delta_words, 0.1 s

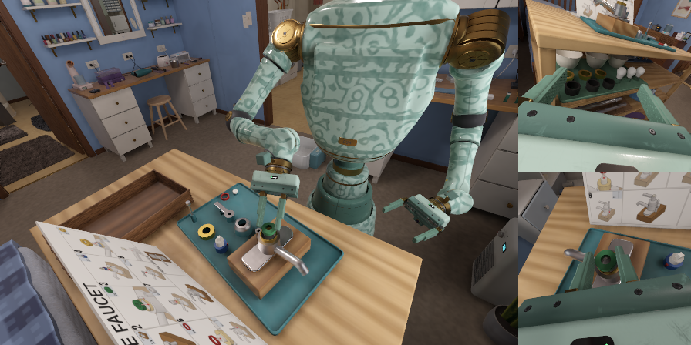R -13 428 357, -23 57 -79, -96 1 29, 33. L 390 593 468, -94 7 -33, -34 -6 94, 110. Base. Camera 567, -5 61 79, 100 8 0

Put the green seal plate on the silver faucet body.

R down 2 away 1 tipaway 0 close 2 L right 0
